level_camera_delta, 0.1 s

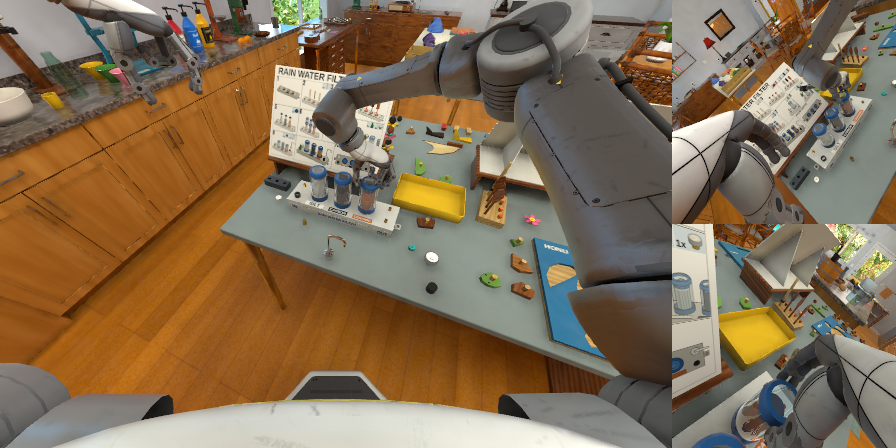R 103 435 520, 0 100 0, 100 0 -2, 54, tips 13 15 134, 26 85 135, 7 85 136, -11 46 60. L -300 161 452, 0 100 0, -70 0 -71, 62, tips 12 -12 134, 26 -90 135, 6 -90 135, -11 -43 71. Base. Head 0 50. Camera 592, 0 77 64, 100 0 0

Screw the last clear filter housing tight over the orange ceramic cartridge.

R500497505503486494501t500500499i500501500m500501500r500500500 L500500500500500500501t500500500i500500500m500500500r500500500 B500500500
